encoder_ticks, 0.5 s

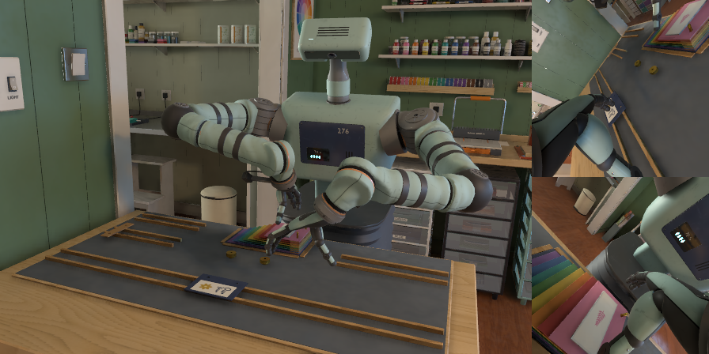R joints 99 46 -85 115 -80 93 53, 313 -58 870, -3 4 -100, -100 0 3, 81, tips 12 -25 95, 17 103 96, 3 100 97. L joints 74 44 -48 86 116 -81 -19, 567 65 873, 8 -1 -100, -1 100 -2, 81, tips 13 26 94, 18 -104 95, 3 -105 96. Torso joints 171. Base. Camera 1412 341 1267, -89 -38 -24, -39 92 2
3170,2566,1076,3359,1142,3102,2653,81,12,-25,95,17,103,96,3,100,97,2888,2546,1503,3022,3368,1122,1828,81,13,26,94,18,-104,95,3,-105,96,171,0,0,2048

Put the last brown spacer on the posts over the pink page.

3170,2566,1076,3359,1142,3102,2653,61,13,-11,103,13,89,104,5,37,63,2888,2546,1503,3022,3368,1122,1828,81,13,26,94,18,-104,95,3,-105,96,171,0,0,2048
